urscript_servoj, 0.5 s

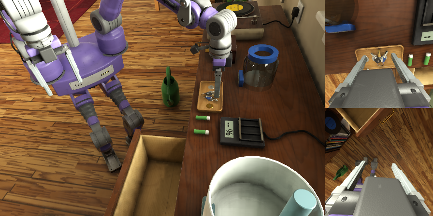R joints -5 -2 87 -1 79 5, 387 -144 937, 0 0 -100, 0 -100 0, 80. L joints 14 35 100 3 80 31, 547 321 772, 0 0 -100, 70 -71 0, 75. Torso joints 184. Camera 1012 -152 1314, -64 33 -69, 55 83 -12
servoj([-0.0812, -0.0435, 1.5180, -0.0156, 1.3822, 0.0825]) # right
rq_move(0) # right
servoj([0.2398, 0.6032, 1.7472, 0.0450, 1.3902, 0.5366]) # left
rq_move(16) # left
set_torso([0.184])

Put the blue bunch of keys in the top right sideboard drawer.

servoj([0.2364, 0.6331, 1.8214, 0.0407, 1.3822, 0.5494]) # left
